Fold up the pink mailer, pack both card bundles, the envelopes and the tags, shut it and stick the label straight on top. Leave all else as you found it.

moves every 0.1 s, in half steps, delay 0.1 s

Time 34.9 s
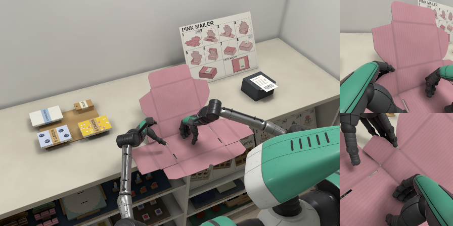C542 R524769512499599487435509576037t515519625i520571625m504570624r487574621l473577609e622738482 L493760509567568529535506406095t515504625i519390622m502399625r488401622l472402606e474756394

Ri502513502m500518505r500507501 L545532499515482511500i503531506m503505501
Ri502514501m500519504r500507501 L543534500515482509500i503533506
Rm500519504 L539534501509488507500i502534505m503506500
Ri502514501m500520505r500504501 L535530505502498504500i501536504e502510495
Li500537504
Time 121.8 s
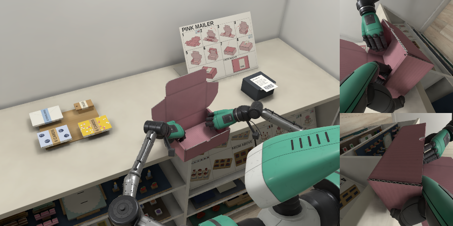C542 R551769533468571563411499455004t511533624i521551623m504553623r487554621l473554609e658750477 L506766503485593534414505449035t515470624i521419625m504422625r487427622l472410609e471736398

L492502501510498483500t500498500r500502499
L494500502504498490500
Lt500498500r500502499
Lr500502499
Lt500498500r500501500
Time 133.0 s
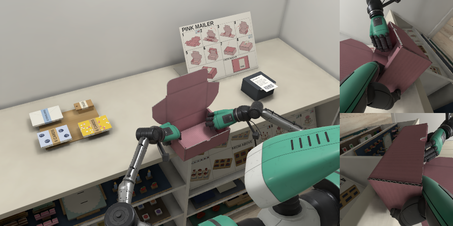C542 R551769533467571563411499455004t511533624i521551623m504553623r487554621l473554609e658750477 L504766503494592539415516449004t514454621i521436624m504434623r488433621l472430609e469737394

L504500505505500507500t504488495i499506498m501503499
L503500507512498519500t503492498i499504499m501502500
L503498512518498527500t503495499i500502500m500501500
L501498513518498529500t502497499i500501500m499500500r500501500
L499500513519498531500t500497499i500501500
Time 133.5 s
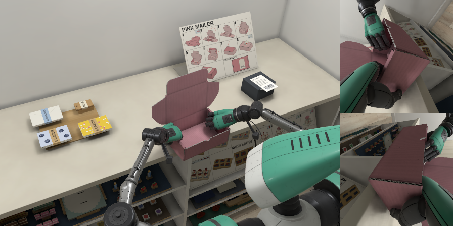C542 R551769533468571563411499455004t511533624i521551623m504553623r487554621l473554609e658750477 L504766504480586547414508449006t516456623i521435624m504434624r488434621l473431609e468736393

L497504514521498530500t499495499
L497510510523500525500t498496499m501499501r500501500
L499514507522500517500i500501500
L500518504517500510500
L500526504r500501500
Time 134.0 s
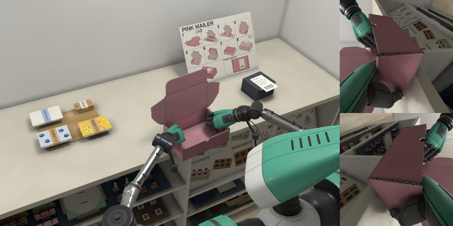C542 R551769533469571564410500456004t511533624i521551623m504553623r487554621l473554609e658750477 L503766506462570561415499448008t516457623i521435624m504433625r488435622l473431609e467736390

L500536504t498495498
L499544503t500494498
L497548503r500501500
L495550504
hold
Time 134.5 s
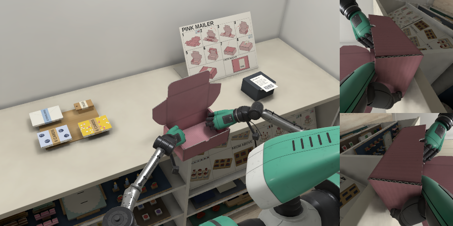C542 R551768533468570565410500456004t510533624i521551623m504553623r487554621l473554609e658750476 L504767506463570561415500448010t513459624i521436624m505433625r488436622l473431609e467737390

L491546506503502507500
Lr500501500
hold
R497508508499500498500 L497508508499500498500
hold
R496508506
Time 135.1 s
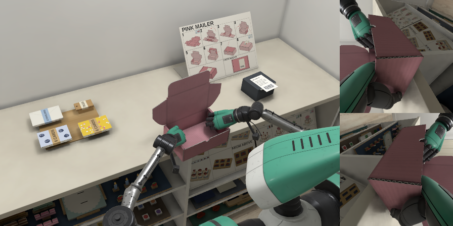C542 R552768533469570564410501456004t511533624i521551623m504553623r487554621l473554609e658750477 L504767506464573558415500447010t513459624i521436624m505433625r488437621l473431609e467737391

hold
hold
R496508502501500502500 Lt501493498i500498500
Lt500505501i500485501m499494500r499498500
Lt500532503i500467499m499475500r499489502l499493501
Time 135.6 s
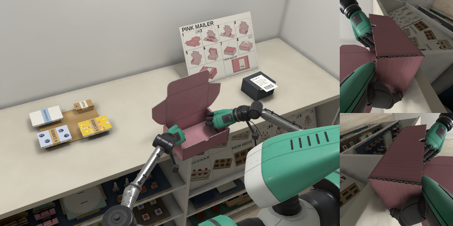C542 R551768534469570565410501456004t511533624i521551623m504553623r487554621l473554609e658750477 L503767507463571559415500447010t515460624i521436624m505433625r488437622l473431609e467737390

Lt501558495i500451491m499457495r499461498l497475497
Rt506530487 Lt499564483i500451482m500448484r500445488l497458487
Lt498542483m501465485r501451484l498457478
Lt498523485l498472480
Lt501509492m500493495l501487487
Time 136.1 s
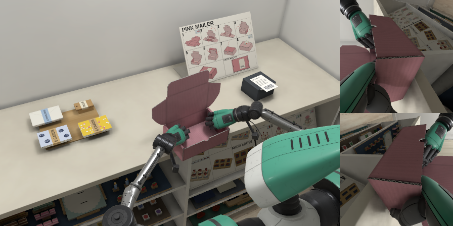C542 R551768534469570565410500456004t511533624i521551623m504553623r487554621l473554609e658750477 L504767507464571560415501448096t514527614i521374610m504377613r487383613l469389597e467737390

Li500499499r500494495l501496495
R499506503 L497498499498498501500t501496504i500504504m500503504r500504503l503505505
R499502503t506529488l499499500 L501468493492494497500t500489509i500510508m500510509r500511509l502510510
R496496502 L505436487486490493500t500489509i500513510m500511510r500512509l501511510
R492486497501504502500 L508424484485486489500t500490506i500513509m500512508r500511508l500505504
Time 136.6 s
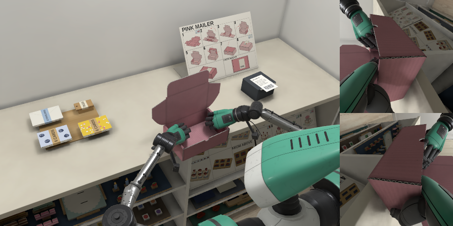C542 R551768534469570564410500456004t511534624i521552624m504553623r487554621l473554609e658750477 L504765506463573557416500446096t515531611i521375612m504375613r488376611l472384593e467736391

R487480490501508502500t505528489r501497499 L508432482484482487500t500494504i500505504m500506504r500505503l500503502e505462513
R479486485498514501500 L502444480483476485500t500496502i500505503m500505503r500503502
R477492486498516501500 L500452478483470485500t500497502
R484498492500512500500 L496462480484468487500t500500501i500504502m500503501
L494466481486468486500t500506496i500501500m500501500
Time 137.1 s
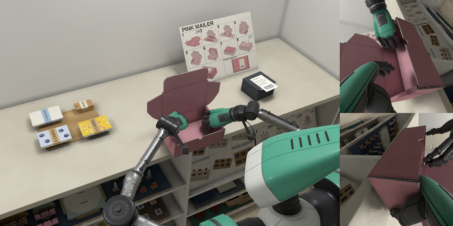C542 R547765531474570567407500464004t511534624i521552624m504554623r488554621l473554610e655749478 L505748500464585539428501431096t515520619i521388620m504387622r488386618l472390598e468727394

L490472480488468486500t501500500
L487478479490466487500t500497501
L485484478493466488500t501496502i500499500
L481488480493466488500
L479490480493466488500t500499500
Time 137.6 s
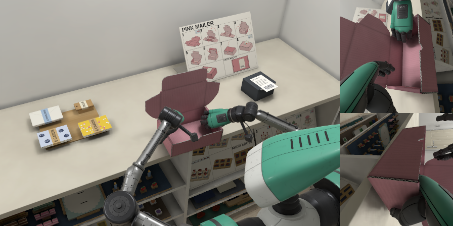C542 R546765531476570568406500466004t511534624i521552624m504554623r488554621l473554610e655749478 L502742494466592519451501413096t515519620i521388621m504388622r488387618l472390598e469723394

Rt504527489l500499499 L482492483494468490500e500484496
hold
L498498496499494498500
hold
hold
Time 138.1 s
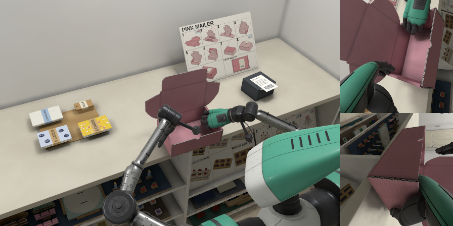C542 R547765531476570568406500466004t511534624i521552624m504554623r488554621l473554609e655749478 L499740491470595509471500404096t516518620i521388621m504388622r488387618l472390598e469720393

hold
hold
R501496497
R502494495 L501500497
R502494495
hold
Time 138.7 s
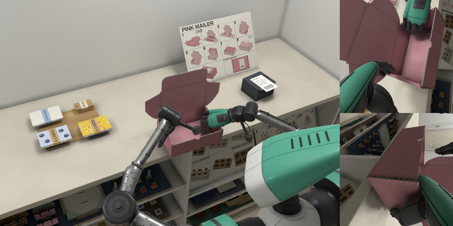C542 R547764531476570567406500466004t511534624i521552624m504554623r488554621l473554609e655749478 L499740491470595509471500404096t516518620i521388621m504388622r488387618l472390598e468721393

R499500498
hold
hold
B501500500
B504501500
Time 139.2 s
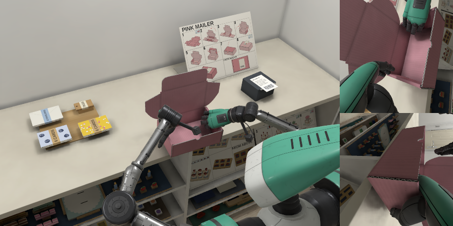C542 R547764530476570567406500466004t511534624i521552624m504554623r488554621l473554609e655749478 L499740490470595509471500404096t516518620i521388621m504388622r488387618l472390598e468721393

Rt503527489l501499500 B508503500
L498502501 B512505501
B516506501
B519507501
B522508501
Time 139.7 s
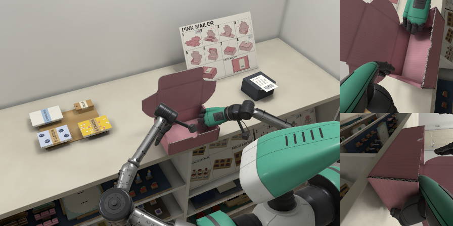C542 R543764534476570567406500466004t511534624i521552624m504554623r488554621l474555609e651749481 L495740494470595509471500404096t516518620i521388621m504388622r488387618l472390598e465721396

B525510501
B529511501
B531511502
B533512502
B534513501
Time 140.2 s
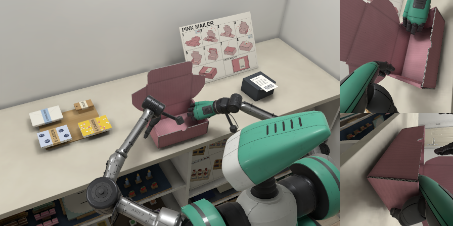C542 R531764544476570567406500466004t511534624i521552624m504554623r488554621l474554609e640749492 L484740504470595509471500404096t516518620i521388621m504388622r488387618l472390598e454721406

Rm500495498l499499500 B536513501
B536513502
B536514502
B536514502
B536513502
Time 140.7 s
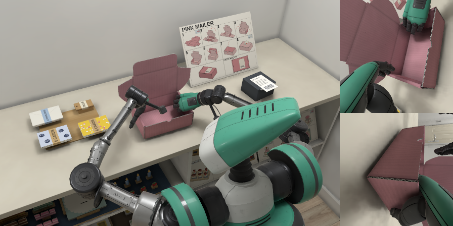C542 R516764558475570567406500465004t511534624i521552624m504554624r488554621l473554610e625749506 L469740517470595508472500404096t516518620i521388621m504388622r488387618l472390598e440721419

B535513502
B533512501
B531511501
B528510502
B525510502
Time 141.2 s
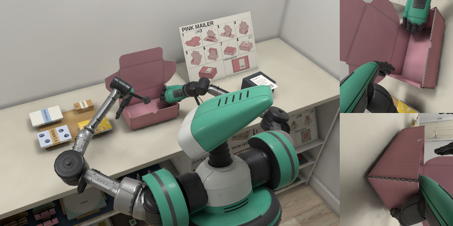C542 R501764571475570567406500465004t511534624i521552624m504554624r488554621l473554610e611749520 L454740530470595508473500404096t516518620i521388621m504388622r488387618l472390598e426721432

B522509501
B520507501
B516506501
B512504500
B508503500
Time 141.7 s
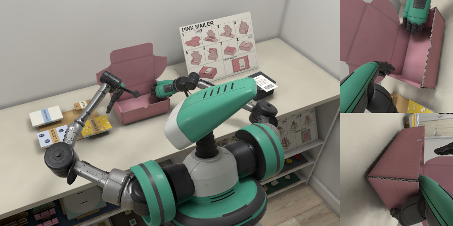C542 R491764579474570567407500464004t511534624i521552624m504554624r488554621l473554610e601749529 L445740538470595508473500404096t516518620i521388621m504388622r488387618l472390598e417721439

hold
Rt503526489m501494497r500497499
hold
hold
hold
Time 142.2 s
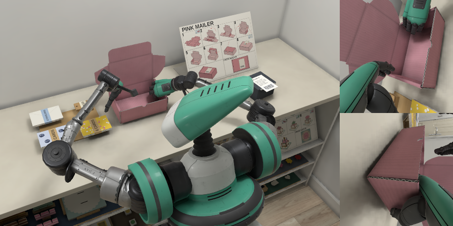C542 R490764580474570567407500464004t511534624i521552624m505554623r487554621l473554610e600749530 L443740539470595508473500404096t516518620i521388621m504388622r488387618l472390598e415721441

hold
hold
R500508500 L485500500500492496500i500501500r500501501l500501501
R501516502 L468500502499484492500t500498501i500502501
R499520503 L460502501498480490500t500493502i500504501m500501500
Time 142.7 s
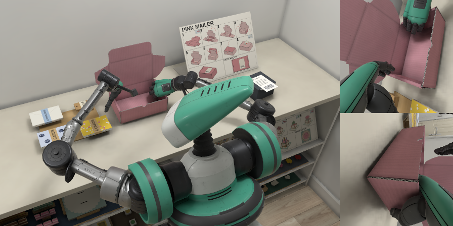C542 R490765581474570567407500464004t511534624i521552624m505554623r487554621l473554610e600749530 L442740539471595508475500403096t516518620i521388621m504388622r488387618l472390598e415721441

R500514504t501520493i499492496m500496498r500498499 L461500501500478489500t500499500i500499500m500500501
R501508502502498499500t500507498i500497499m500499499r500499500 L461500501500478489500t499497501i500501500m500501500
Rt500499500i500501500m500501500r500501500l500501500 L461500501499480492500t499494502i500503501m500502501
Rt500499500i500501500m500501500l500502500 L460502501499480492500t500493502
R500504500501500502500t500499500i500502500m500502500r500502500l500503500 L461502499501480491500t500503499i500498499m500499500
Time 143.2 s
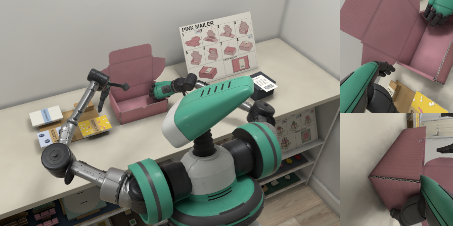C542 R490768581474570567407501463006t511532624i521553624m505554623r487555621l473554610e600750530 L432741539479598502494500400096t515512622i521391622m504389622r488388619l472391599e414722439

Rt500499499i500502500m500503500r500503500l500503500 L458502491501480491500t500508498i500496499m500499500
Rt501496499i500506500m500506500r500508500l500506500 L457502485499482492500
Rt503490500i500513501m500512501r500511500l500511500 L454504478500484494500
R502498499t503487501i500518502m500517502r500515500l500514500 L454506471501486493500e489498461
R505480496497498499500i500515501m500514502r500510500l499515500 L451506466502486495500e488498455
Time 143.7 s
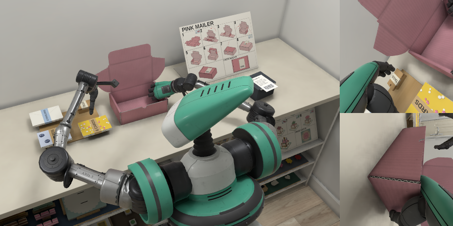C542 R490768581474570567407500464019t512527624i521561624m505562624r487563621l473563610e600750530 L421742537487599499511500401096t515517621i521389621m504389623r488388619l472391599e413723435

R508454493490498497500t501495500r500509500l500510500 L450504462502486495500e490506459
R511432489485498495500t501498500m499503500l500506499 L451508459500486496500e490512461
R514428488482500492500 L451508459500486496500e492506460
R515432489480510493500i500501500 L449508460500486496500
R517436489479522496500 L449506460500486496500
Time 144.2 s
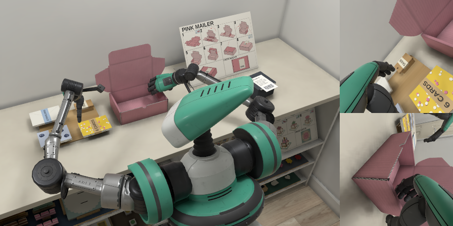C542 R492756579476577559407500463044t515517624i521576625m504576625r487576621l473578609e598744532 L408744527492600499524501403096t515517620i521389621m504389623r488388619l472391599e410724424

R519450488479530496500 L451508459500486496500
R522456491479532496500 L451506459502488495500
R532460493479532496500 L449508460502488495500
R544462497479532496500 L449508460500486496500
R564466504479532496500 L451506459500486496500
